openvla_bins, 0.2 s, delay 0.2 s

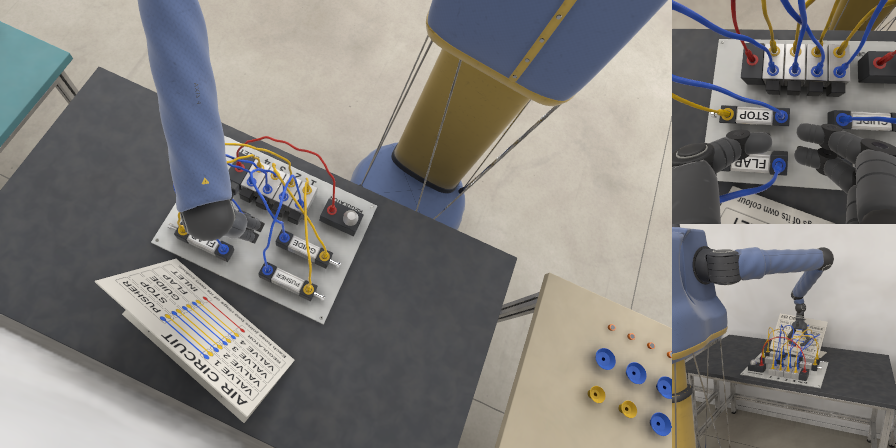R -252 -14 1147, 0 -2 100, 90 45 1, 27, tips 0 -25 158, 15 24 160, -15 24 160. Base. Camera 1251, 10 -32 -94

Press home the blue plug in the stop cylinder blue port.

127 126 137 126 129 128 45 128 128 128 128 128 128 128 128 128 128 128 128
